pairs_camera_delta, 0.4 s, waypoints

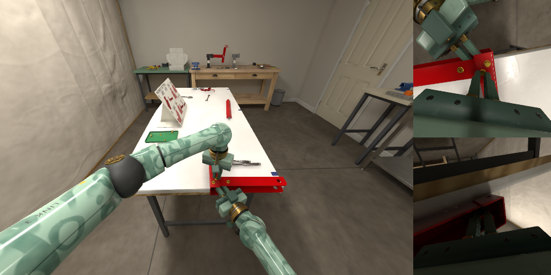R 45 194 585, -49 -51 71, -87 29 -40, 10. L 43 159 576, 1 82 58, -92 -22 32, 10. Base. Head 0 35. Camera 532, 0 -82 -57

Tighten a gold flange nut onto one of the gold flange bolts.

R: position x=+0 y=+0 z=+0 rotation rx=-0.1 ry=+0.4 rz=-0.3 grip=-10 | L: position x=+2 y=+2 z=-2 rotation rx=+0.1 ry=+25.6 rz=+18.3 grip=-10 | base forward=+0 left=+0 turn_left=+0.0
